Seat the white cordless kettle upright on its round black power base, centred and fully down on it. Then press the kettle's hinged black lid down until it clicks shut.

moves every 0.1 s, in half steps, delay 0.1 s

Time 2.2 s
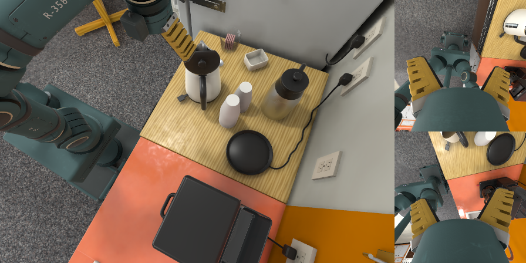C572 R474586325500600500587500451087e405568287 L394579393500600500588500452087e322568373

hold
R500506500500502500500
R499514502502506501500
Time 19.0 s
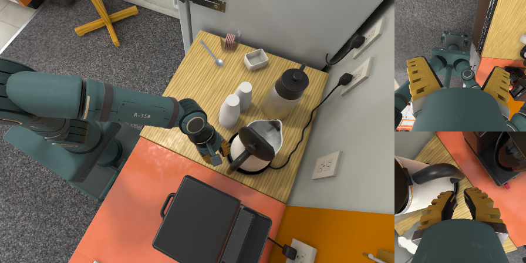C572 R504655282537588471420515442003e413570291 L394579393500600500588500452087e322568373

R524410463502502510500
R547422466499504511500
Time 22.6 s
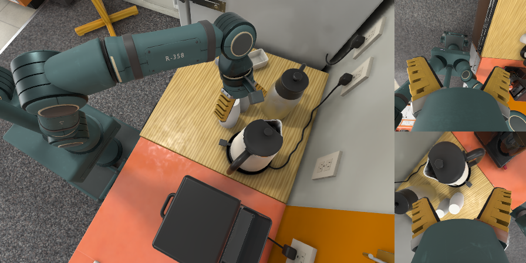C572 R518625308520593468415500448087e428577297 L394579393500600500588500452087e322568373

hold
hold
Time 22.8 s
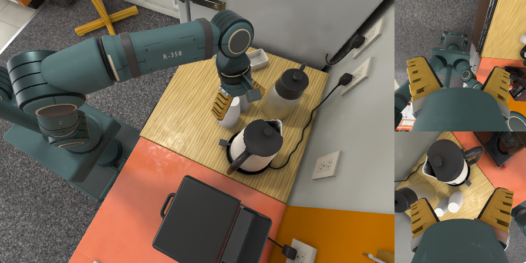C572 R518625309520593468415500448087e428576297 L394579393500600500588500452087e322568373

R500500500
hold
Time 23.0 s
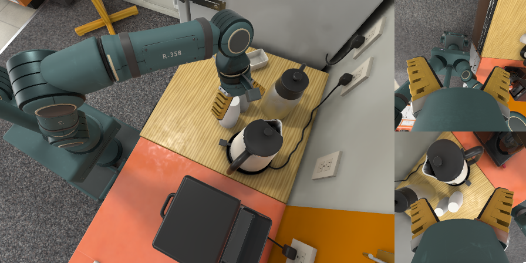C572 R517625309520593468415500448087e428576297 L394579393500600500588500452087e322568373

hold
hold
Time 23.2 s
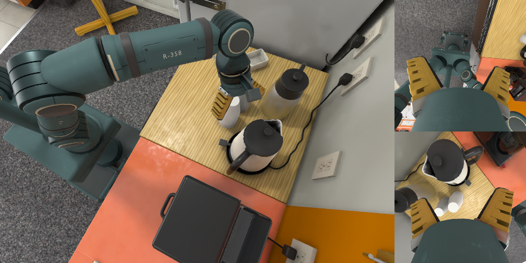C572 R517625309519593468415500448087e428576297 L394579393500600500588500452087e322568373

hold
hold
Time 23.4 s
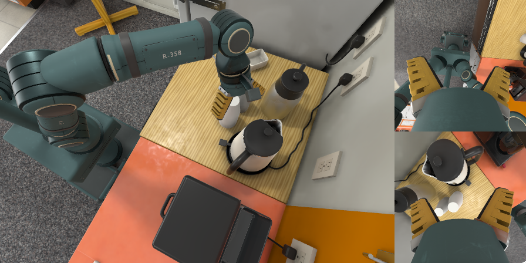C572 R517625309519593468415500448087e428576297 L394579393500600500588500452087e322568373

hold
hold
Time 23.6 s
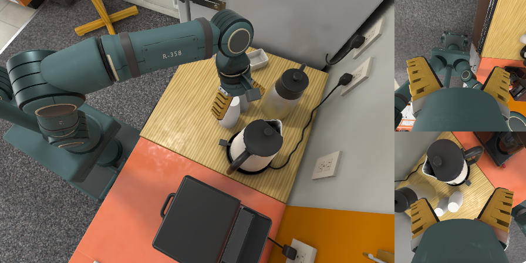C572 R517625309519593468415500448087e428576297 L394579393500600500588500452087e322568373

done
